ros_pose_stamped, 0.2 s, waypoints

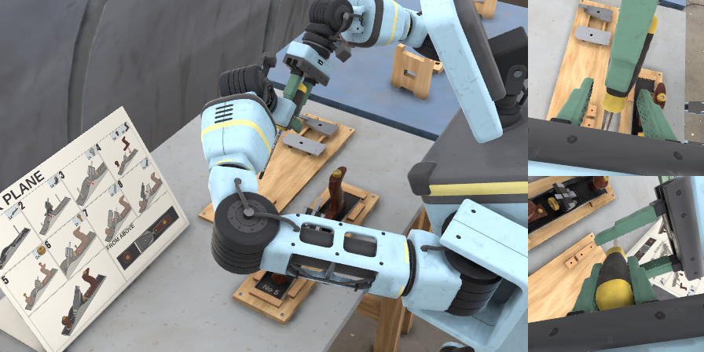R 522 -14 268, 3 71 -71, 23 68 69, 29. L 522 10 245, -1 -67 -74, -100 2 0, 55. Base. Camera -51 990 1025, 42 -65 -63, -84 -54 0
right_pose: {position: {x: 0.5221, y: -0.0143, z: 0.2677}, orientation: {x: -0.111, y: -0.917, z: -0.381, w: 0.030}}
right_gripper: {position: 0.0291}
left_pose: {position: {x: 0.5221, y: 0.0098, z: 0.2453}, orientation: {x: 0.653, y: -0.666, z: 0.252, w: 0.256}}
left_gripper: {position: 0.0547}
base: {forward: 0.0000, left: 0.0000, turn_left: 0.000}

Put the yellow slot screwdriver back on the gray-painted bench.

right_pose: {position: {x: 0.5215, y: -0.0142, z: 0.2679}, orientation: {x: -0.114, y: -0.917, z: -0.380, w: 0.031}}
right_gripper: {position: 0.0000}
left_pose: {position: {x: 0.5223, y: 0.0110, z: 0.2451}, orientation: {x: 0.655, y: -0.664, z: 0.254, w: 0.255}}
base: {forward: 0.0001, left: 0.0004, turn_left: 0.000}
